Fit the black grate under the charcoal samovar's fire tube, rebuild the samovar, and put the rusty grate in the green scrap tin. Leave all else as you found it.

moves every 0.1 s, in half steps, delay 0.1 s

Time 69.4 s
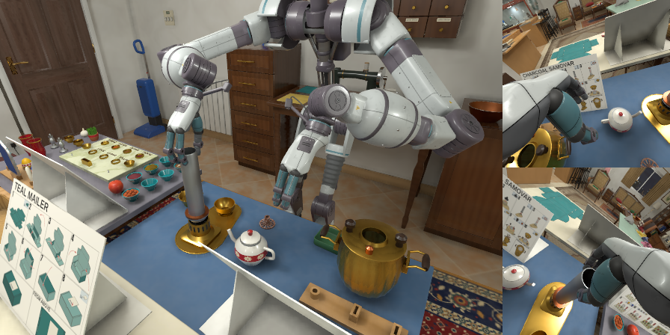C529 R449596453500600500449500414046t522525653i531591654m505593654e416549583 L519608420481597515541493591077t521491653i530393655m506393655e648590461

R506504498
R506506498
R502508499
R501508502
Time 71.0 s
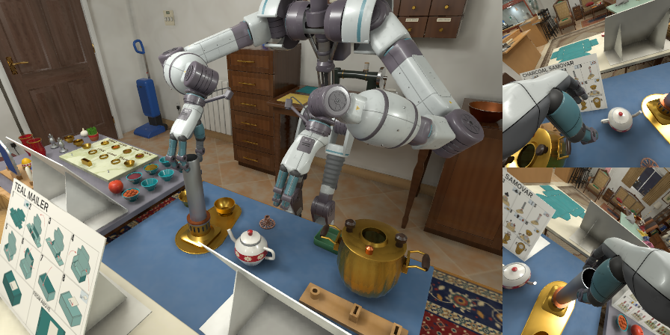C529 R450602453500600500449500414046t522525653i531591654m505593654e417552583 L519609420481597516541493591077t521491653i530393655m506393655e648590461

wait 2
R500498500t501515497i500490498m501494498
Rt500502500i500499500m500499500 L502498499
Rt500499500i500501500m499500500 L505494496
R501496502i500501500m499501500 L514486492501498502500
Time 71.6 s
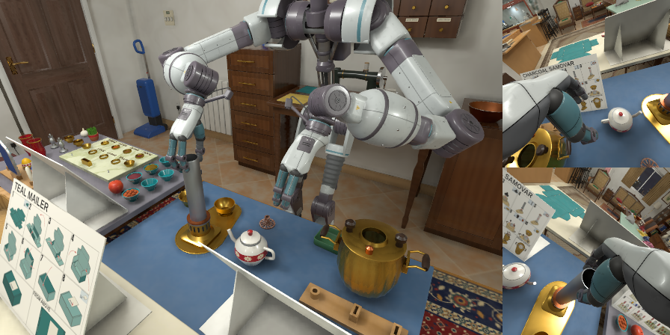C529 R450602453500600500449500414049t522524653i530592654m506594654e417552583 L519608420481597515541493591077t521491653i530393655m506393655e648590461

R501496502i500501500m500501500 L529468481504496505500
R500494500 L545450470506496508500
R500488500t500497500i500503500m500503500 L562438459510494510500
R501480502t500491500i500508500m500508500 L574438453511492512500
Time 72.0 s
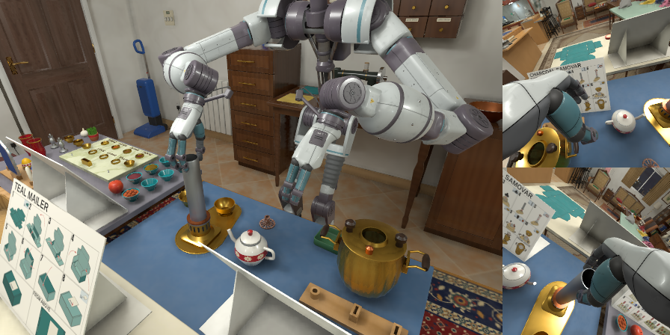C529 R450601453500600500449500414051t522523653i530594654m505595654e417552583 L525601416477596518539492592077t521491653i530393655m506393655e653587460

R506462501t500490500i500509500m501509500 L584446448512490513500
R514448502499502496500t500498500i500501500m501501500 L590456447513490515500
R535450507496506488500t500499500i500501500m501500500 L595470447513490515500
R557466513493512478500t500497500i500503500m500503500e500504503 L600482447513490515500
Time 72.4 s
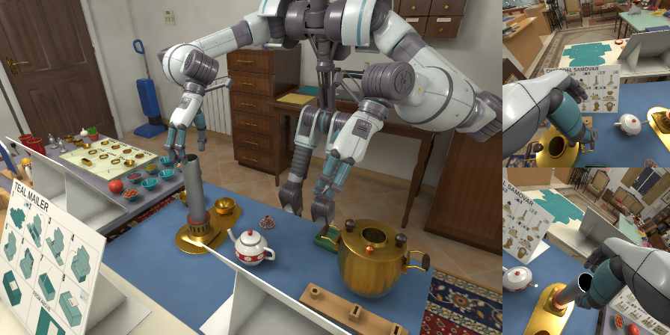C529 R452592453502600499448500415065t522516653i530600655m506602654e416549582 L543590405466591525533487593077t521491653i530393655m506393655e667578462

R575482514491516472500t500493500i500507500m500507500e505518504 L601498448513490515500
R581494512490516470500m500505500e510530503 L601510451513490515500
R583508508489516468500e512544503 L600526454513490515500
R582524507491518467500e516554505 L598538455515490514500
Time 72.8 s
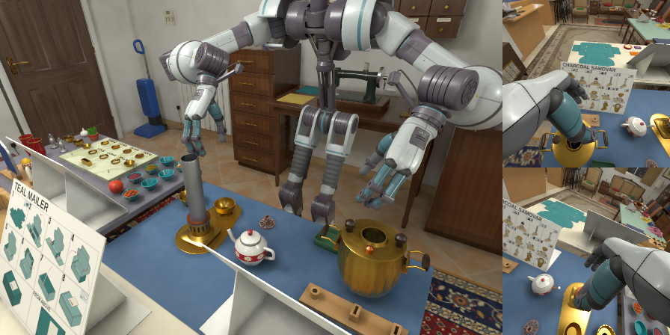C529 R468589456521597490440505421077t522510653i530607655m506607654e417553583 L563590395455584530529481594077t521491653i530393655m506393655e682573470

R581534502491518467500e522560503 L594548459515490514500
R580540498489516468500e526564505 L590552461512490513500
R581556495488516467500e532576506 L590568467512490513500
R580562491488516467500e538582507 L588572470513488515500
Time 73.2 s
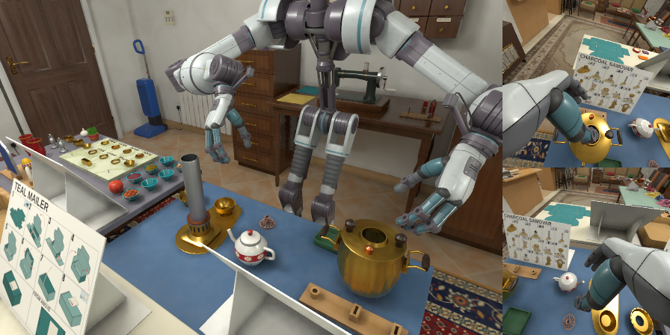C529 R486596456541589479432515428077t522509653i530607655m506607654e422565584 L583600387444575535524475594077t521491653i530393655m506393655e688578481

R579568486489516468500e546584506 L581576475515488514500
R579572482490516470500e554584505 L575580477513488515500
R576576479490516470500e559586506 L571588482515488517500
R575578474489516471500e564586505 L566598489516488515500
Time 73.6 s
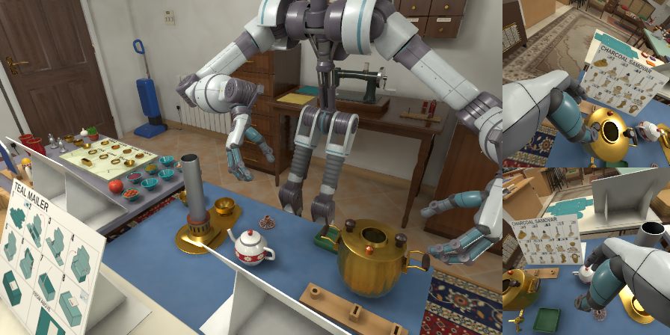C529 R503610452557575468429526434077t522509653i530607655m506607654e431582585 L599616381433564537520467592077t521491653i530393655m506393655e687586489

R573578471489516471500e568584505 L558602495517488517500
R571576468490516473500e575582504 L548602502517486520500
R571576465491516474500e581580502 L531606515520484520500
R570572461489516475500e586576499 L511600529521484522500
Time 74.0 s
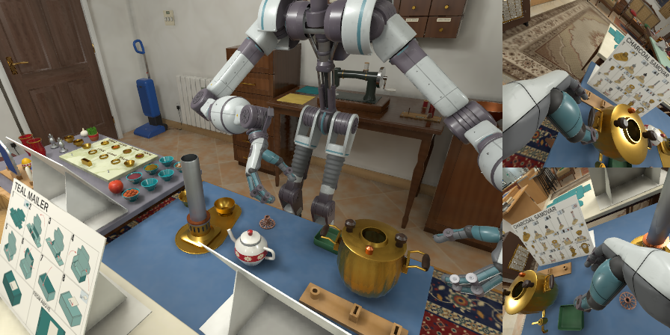C529 R519625445567560456428536440077t522509653i530607655m506607654e445599585 L610636381421549538517458589077t521491653i530393655m506393655e683595495

R571572458489514475500e589572497 L485584543521484522500
R571572455489514475500e595568495 L461564551520484520500
R571566451489516475500e602562490 L452540543513488515500
R571564448491516477500e607556486 L459524528509494508500
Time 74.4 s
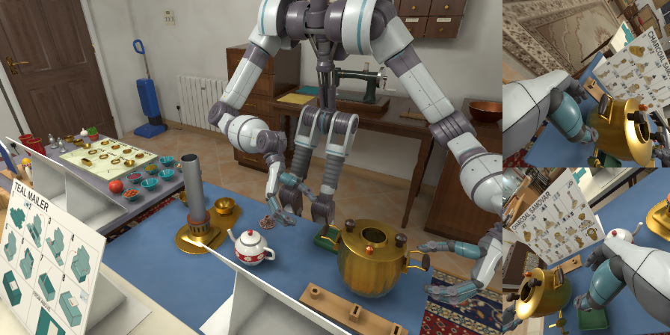C529 R534639436572544446430545444077t522509653i530607655m506607654e463613584 L605651389411530534514447584077t521491653i530393655m506393655e676606504

R570562446491514477500e609550482 L474512512
R567556446492512479500e605542480 L486508505
R553542454495510486500e583528478
R536528464497508492500e559514479
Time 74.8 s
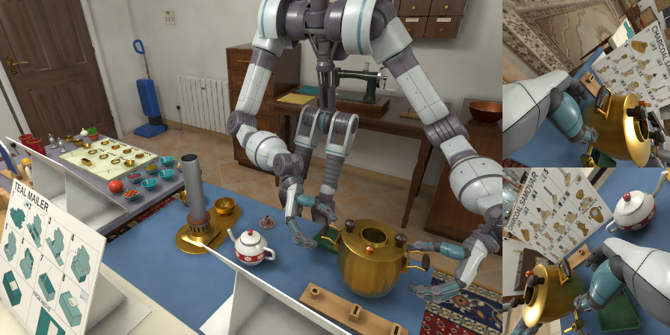C529 R548651424573529438434553447077t522509653i530607655m506607654e483623580 L600654392410528533514446583077t521491653i530393655m506393655e674610508

R516516478e534506485
R507508490
hold
hold
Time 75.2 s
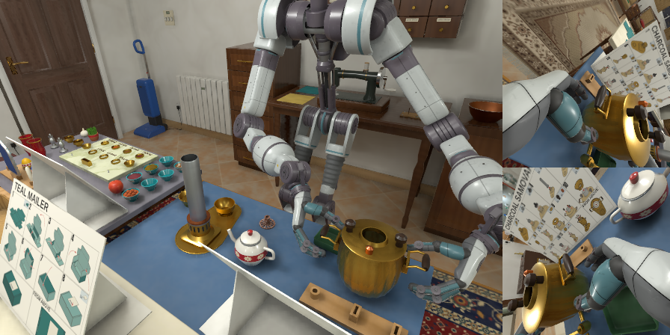C529 R552654420572527436434554448077t522509653i530607655m506607654e491625577 L600654392410528533514446583077t521491653i530393655m506393655e674610508

hold
R508502494 L492502503
R517502490 L484504509
R530504483 L473506517
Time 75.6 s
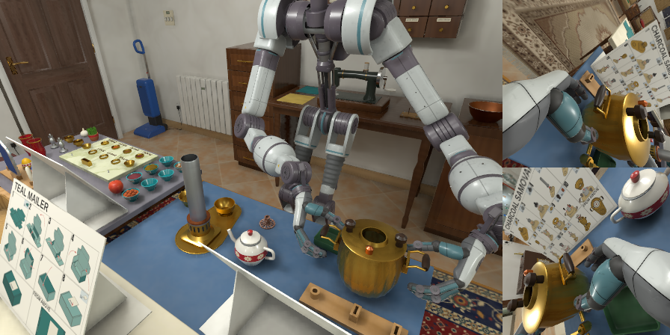C529 R553654420572527436434554448077t522509653i530607655m506607654e492625576 L599654393410528534514446583077t521491653i530393655m506393655e674610508

R537506480 L468508524
R539506482 L468506524
R532502486e525500484 L475502521
R527500490 L477500519t501500500
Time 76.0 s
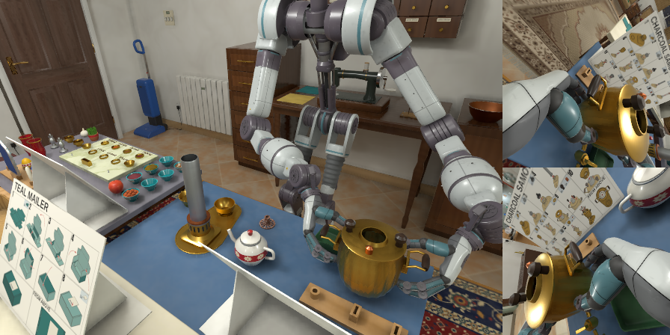C529 R560655416572527436434554448078t522509653i530608654m506607654e499626572 L593655397410528533514446583079t520491653i530391655m506393655e673612511

R530498493 L474502522i500503500
R531498492i500496500 L472504523t502500500i501505500
R532498489i500494501m500497501 L473504520t503500501i501508501m500504500
Rm500495501 L473506517t502495500i500507501m500503500
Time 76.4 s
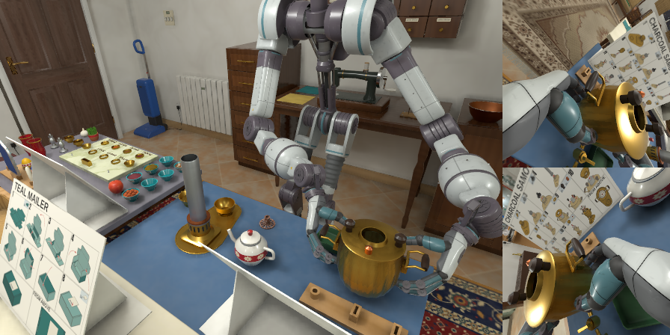C529 R561655416570529434431553451083t521508653i530613654m506611654e503626572 L593655398409530530510447584085t520492653i530385653m506388654e674612514

R527498490t501501501i500491502 Lt502492500i500509501
Rt501505501i500493501m500498500
Rt501508501i500492501m500497500
R527498490t501508500 L473506515504508505500
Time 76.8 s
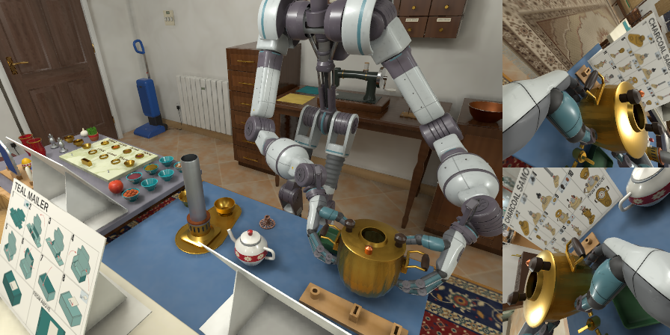C529 R562655416569529434431553451084t520508653i530613654m506612654e504627572 L592654399409530529510447584085t519490653i529384653m505386654e674612515

R527494490498492497500m500497500 L473502515
R528488491496492498500 L475496516502508506500
R528480491495492496500 L476488518
R528470494493492498500 L476478518500508507500
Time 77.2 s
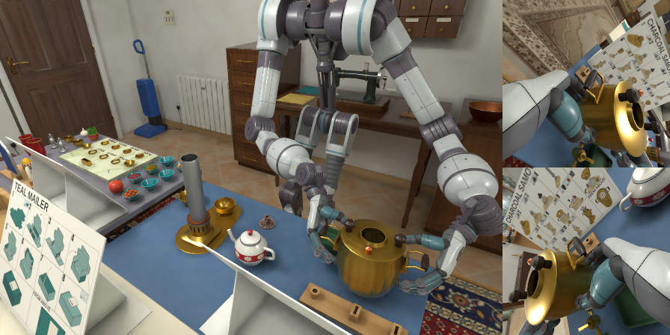C529 R562655416569530434430552451083t520512653i529616654m505615654e504627572 L592654399409530529510448585085t519488653i529382653m505384654e674612516

R528452494e488490484 L477460517i501513502
R528440494e485488479 L479448515
R528440491e486486478 L479446513
R527448493e490488480 L479456513
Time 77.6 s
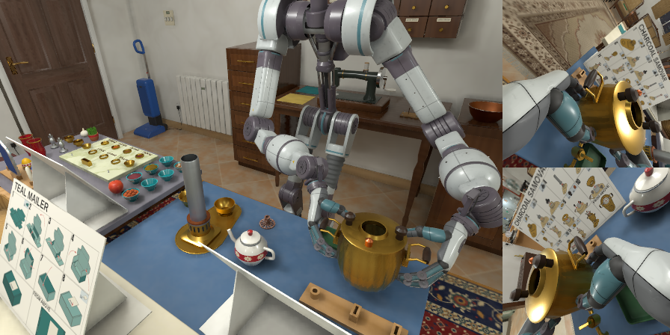C529 R562647416569530434430551451083t519513653i528618653m504616654e503627572 L592646400409529529510449585085t519486653i528380653m504382654e677611517

R527460493e491490482 L479468513
R527474493 L481482514
hold
R527484493
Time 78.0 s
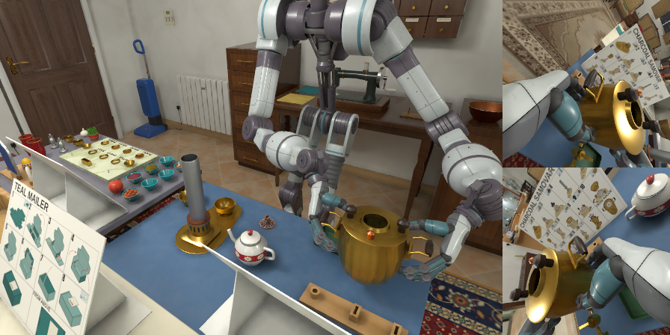C529 R562643416569530434430552451083t519513653i528618653m504616654e502626571 L592642400409529529510448585085t519486653i528379653m504382654e679609517

hold
hold
R525482494 L476490515
R522474496 L473480515
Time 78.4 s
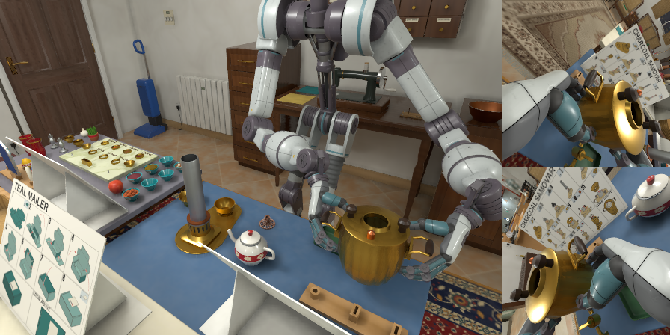C529 R562642416569530434430552451083t519514653i528618653m504616654e502626571 L592641400409529529510448585085t519486653i528379653m504382654e679609517

R516456498 L466462518
R507438502 L458446524
R490420510e454484492 L442428530
R476410515e438480493 L428418538
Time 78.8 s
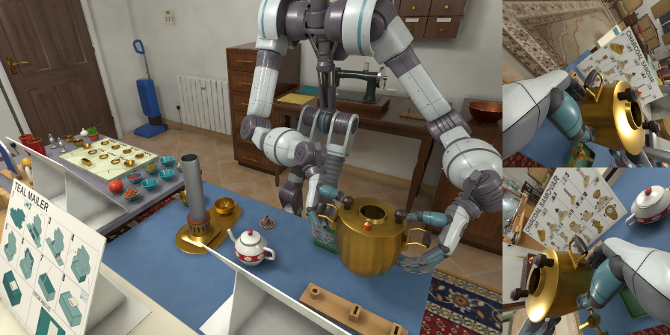C529 R559635417568530433430552451083t519514653i528619653m504617654e499625571 L589634401409529529510448585085t518486653i528379653m504382654e681608517

R463406520e432476498 L416412542
R456408525e430474502 L409414545
R452408526e428472506 L404416545
R450412527e427472509 L403418547
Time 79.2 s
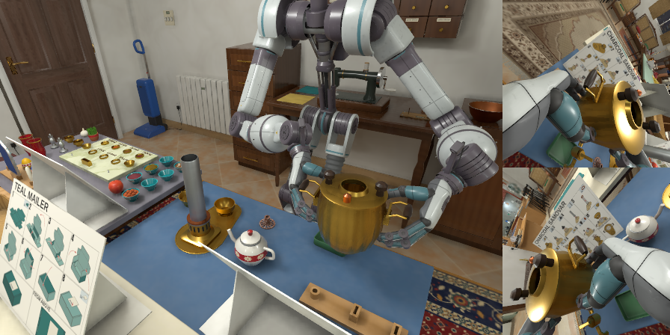C529 R546618423568530433430552451084t519514653i528619653m504617654e487622573 L576617407409529529510448585085t518486653i528379653m504382654e683606515

R449414528e425470510 L399420549
R445418530e426468514 L399424552
R442420530e426464517 L397426553
R441422531e427462522 L395428553
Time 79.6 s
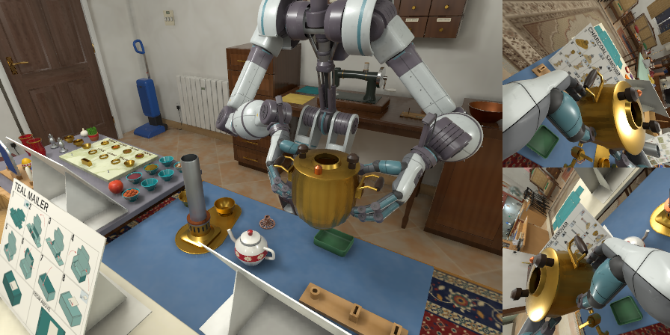C529 R530603430568530433429552452084t519515653i528620653m504618654e472617577 L560602414409529529510448585085t518486653i528379653m504382654e681605510

R439426532e428460523 L392430552
R438430533e430460529 L391434555
R438432533e432458533 L390436556
R436434535e434456536 L390438556e431518446
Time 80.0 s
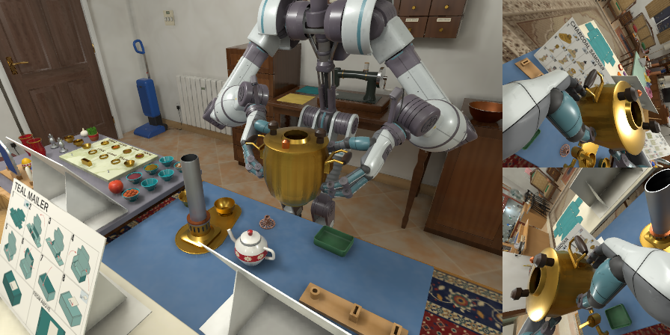C529 R512589438568530433429552452084t519515653i528620653m504618654e457609584 L542589422409529529510448585085t518486653i528379653m504382654e675605501

R434438536e435456540 L388442557e421520446
R432440535e439454545 L387444558e414520447
R430444536e443452547 L384448558
R430448536e446452552 L384452558
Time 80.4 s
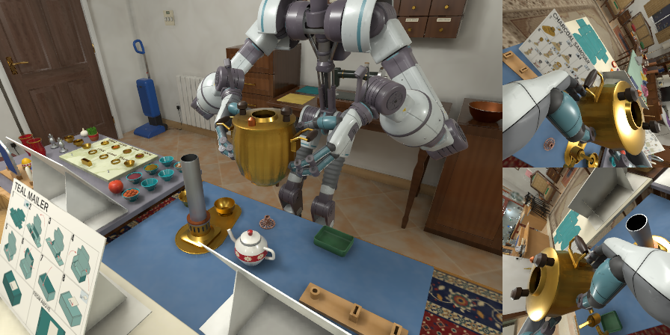C529 R493579447568530433429552452084t519515653i528620653m504618654e443600593 L522578430409530529510448585085t518486653i528380653m504382654e662608490

R428454538 L382458559
R428454538 L382458559
R427458539 L381462560
R424464538 L380468563
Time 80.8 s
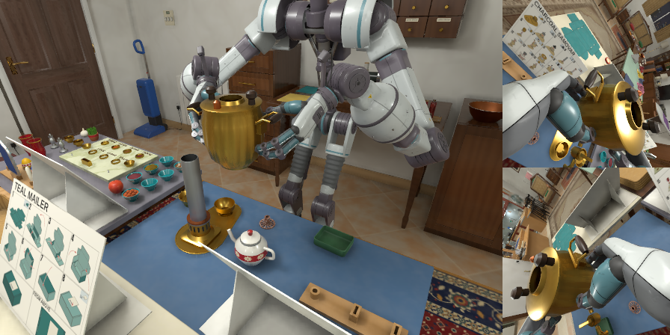C529 R473571456568530433429552452084t519515653i528621653m504619654e433590606 L502570439409529529510448585085t518487652i528380653m504382654e643611481

R424470538e468456561 L379474564
R424474538e472456560 L379478562
R430478536 L385482560
R441484531 L394488555
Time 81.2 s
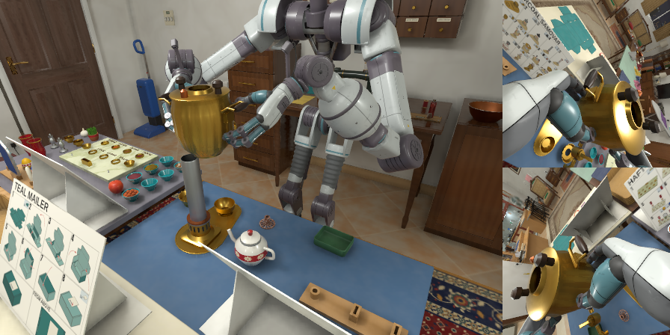C529 R452567465568530433430552451084t519515653i528621653m504619654e425580620 L481566448409530529510448585085t518487652i528380653m504382654e620613477

R459488522 L413492547
R478490514 L431494538
R499490506 L454496529
R516490498 L469494522
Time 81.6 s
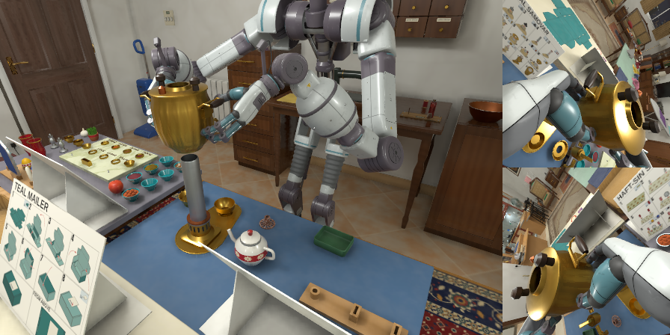C529 R438566471568530433429552451084t519515653i528621653m504619654e423575630 L468565454409530529511448585085t518487652i528380653m504382654e604615478

R525490494 L479494518
hold
hold
R527500490 L482504516
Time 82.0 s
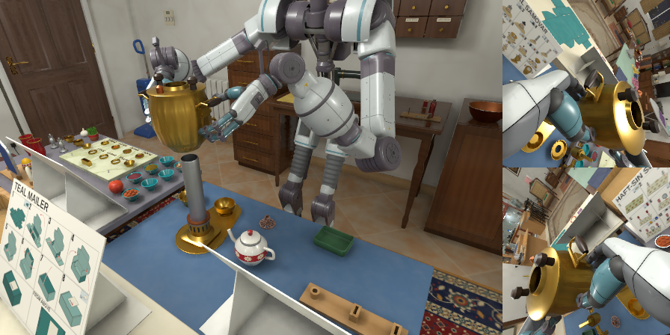C529 R438566472568530433429552452084t519515653i528621653m504619654e423574631 L467565455409529529511448585085t518487652i528380653m504382654e602615478

R527508490 L482512516
R528524491 L482528516
R528534491 L483538515e516512518
R528538491 L485540516
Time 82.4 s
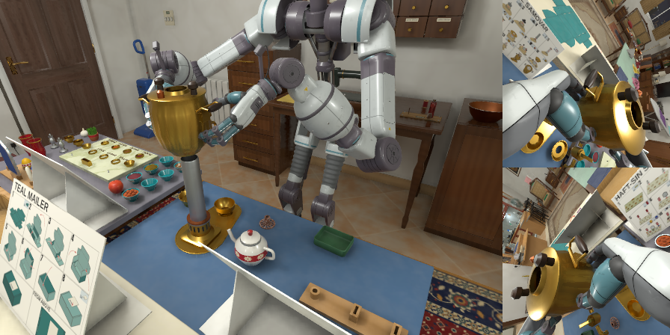C529 R437570472568530433429551451084t519515653i528621653m504619654e424575631 L467569455409529529511448585085t518487652i528380653m504382654e604616480

R530528490 L485532516
R528514491 L482518516
R528506491 L482510516
hold
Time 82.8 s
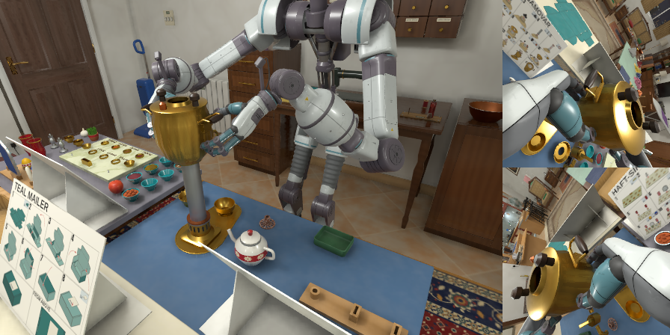C529 R437576472568530433429551451084t519515653i528621653m504619654e426578633 L467576455409529529511448585085t518487653i528380653m504382654e608618483

hold
hold
R528498491 L482502516
R528508491 L482512516
R528524491 L482528516
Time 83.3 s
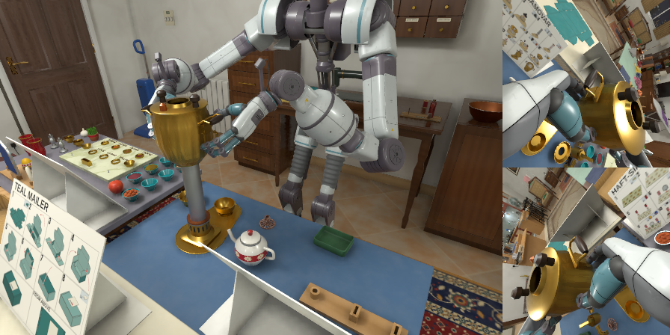C529 R437577472568530433429551451084t519515653i528621653m504619654e426579633 L467577455409529529511448585085t519487653i528380653m504382654e608618483

R528540491 L482544516
R528560491 L482564516
R527570490e520530497 L482576516e525516531
R529576489e520530497 L485582516
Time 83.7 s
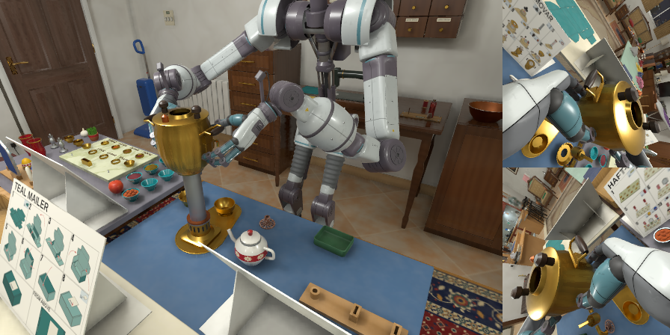C529 R437587472568530433429551451084t519515653i528621653m504619654e428582634 L467586455409529529511448585085t519487653i528380653m504382654e612621488

R529576489494490495500 L485582516
R530582490 L485584516
R527578490 L482584516
R527578490 L480584517
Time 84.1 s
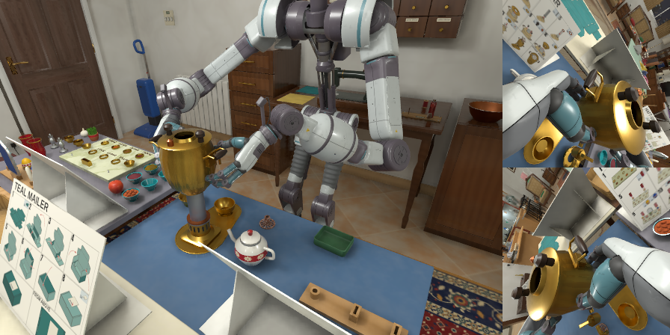C529 R438605472568530433430552451084t519515653i528621653m504619654e432587636 L467604455409529529511448585085t519487653i528380653m504382654e619625495

R527578490 L482582516501508504500e514508522
R527574490 L483576517e511506515
R529562489 L483568515e507504512
R529546489 L483552515e501504512
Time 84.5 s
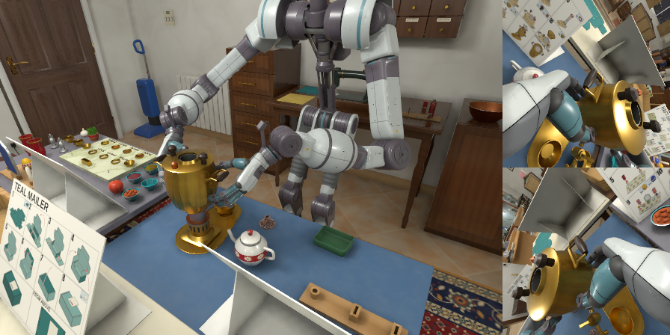C529 R437622472568530433430552451084t519515653i528621653m504619654e437593636 L467622455409530530511449585085t519487653i528380653m504383654e623627501

R529528489 L482532516502506506500e497502502
R526520488496492495500 L481522514504506505500e493500498
R527516485498490494500 L479518513505506504500
R525506484498490494500 L480510510
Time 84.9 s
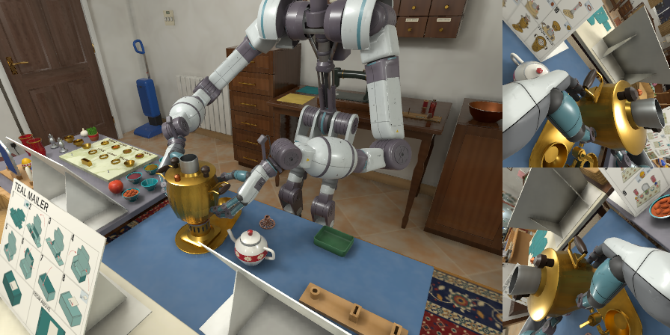C529 R437631472568530433430552451084t519515653i528621653m504618654e439596635 L467631455409529530511448585085t519487653i528381653m504383654e624628503

R527508485 L479510513504508502500
hold
hold
hold
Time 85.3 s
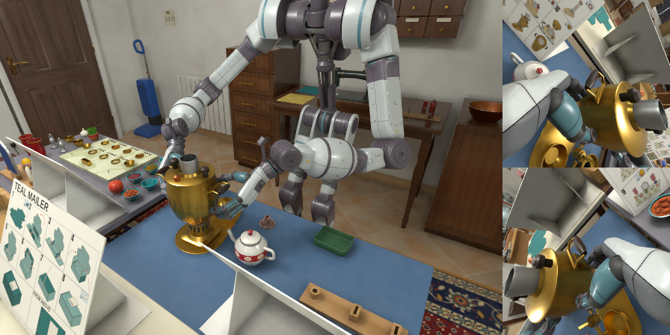C529 R437632471568530433430552451084t520513653i529618653m506616654e439596634 L467632454409529530511448585085t520489653i530383653m506385654e624627503

R529502486
L479506513
R521502487t501500500i500489501 L486504508t502497501i500509502m500505501
R511502492t501495500i500492501m500495500 L494504502t502503501i500507502m500503501
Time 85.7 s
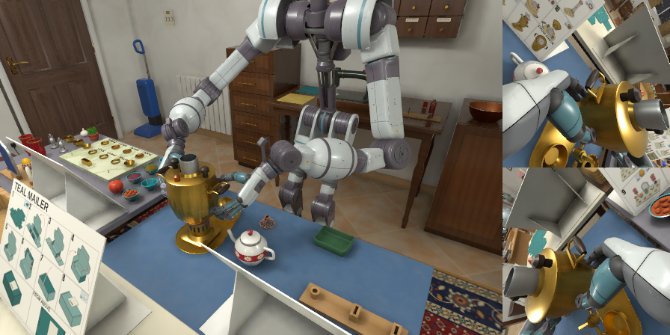C529 R437632471568530433430552451083t520513653i530618653m506616654e439596634 L467632454409529530511448585085t520490653i530383653m506386654e624628503

R498500497t501491500i500494501m500497500 L504502492t501506500i500505501m500502500
R484500505t501492500 L517500483t501506500
R472498516499494496500i500496501 L531498478
R467496522i500498501 L538498477m500499500
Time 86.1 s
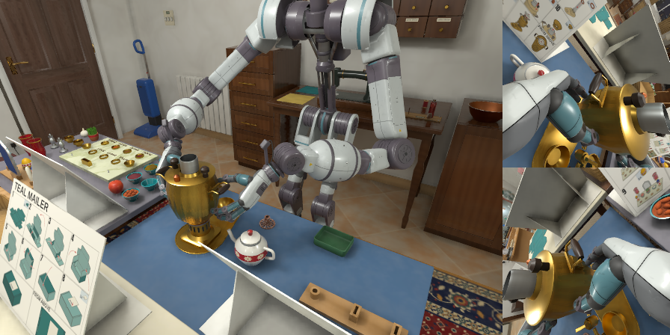C529 R434633472571528435432553449088t521504653i530612654m506613654e439596633 L469632452410528532513447584087t521496653i530388655m506388654e626626501

R476496518501496502500t500496500i500504500m500504500 L528498487499502498500t500504500i500496500m500495500
R490498510502496506500t500493500i500508500m500507500 L511498492496504495500t500507500i500492500m500492500
R496498505505492514500t500490500i500511500m500510500 L502496493492508489500t500510500i500490500m500490500
R500500507508488521500t501490500i500510500m500510500e479476498 L503496490485512483500t500510500i499493501m500489501
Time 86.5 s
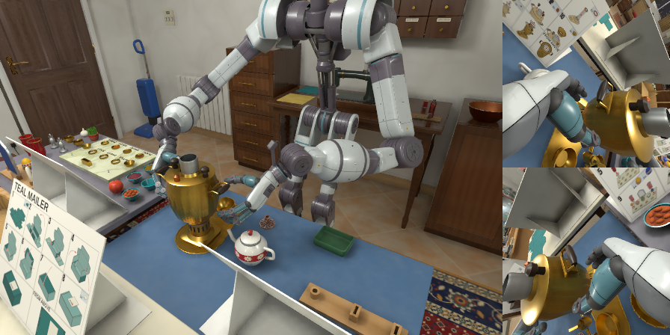C529 R431633475572530438433552448099t521498653i530618655m506618654e437594635 L474632450411530534514448584099t521502653i530382655m506382654e632624498

R501500512510486527500 L508496487479516478500t500510499i499493500m500489501e505468442
R503504518511484532500 L509498486477518475500t501510497i500490497m500489498e503462436
R501504522512482533500 L513498481477518472500t501510495i500488494m500490495
R501508524512480533500 L513502481477518472500t500508496i500491495m500493496
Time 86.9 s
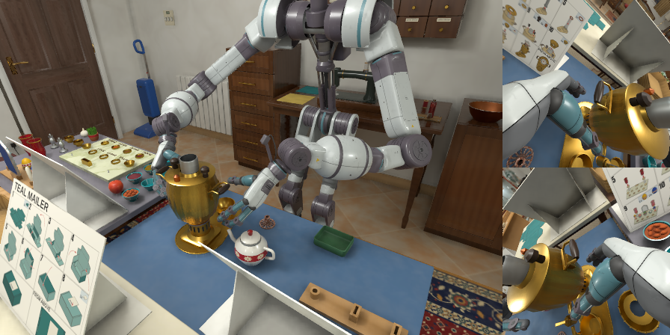C529 R431634479570549448429542444116t522490653i530626655m506626654e433589635 L476633447421549537516458589119t522516651i530372654m506368654e632618487

R503512528512480533500 L513502478477518472500i500492496
R502514530510482535500 L515502477475518473500t502503499
R504516532512482533500 L517502475475520473500i501495497
R504516532512482533500 L518506477477520472500t502501500i501495497
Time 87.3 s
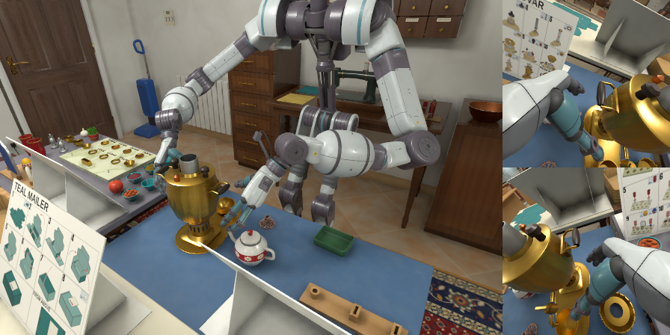C529 R431638485561569462428529437116t522490653i530626655m506626654e430584637 L480635442438569536521471593119t523522648i529368653m505363651e631611477

R504516532512482533500 L518506477478518474500t500499500i500495497
R505522534512482533500 L518508477475518473500t498499500i500495497
R505522534512482533500 L515508477475518473500i500495497e490468460
R505520534512482533500 L513508478475518473500i500495497
